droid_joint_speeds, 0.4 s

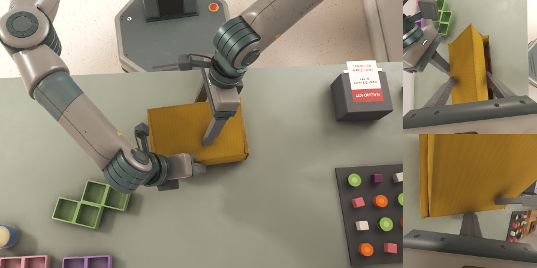R joints 94 13 -98 49 -52 73 33, 775 -2 40, -7 54 -84, 8 84 53, 0. L joints 119 21 -117 95 110 -53 -24, 677 20 105, 24 -28 -93, -97 -4 -24, 94. Torso joints 529. Base. Camera 922 -28 899, -26 5 -96, 16 99 1

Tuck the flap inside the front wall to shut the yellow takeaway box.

[0.00, 0.00, 0.00, -0.01, 0.00, 0.00, -0.01, 1.00, -0.14, -0.06, 0.11, -0.31, 0.35, -0.30, -0.38, 0.30, 0.001, 0.000, 0.000, 0.000]
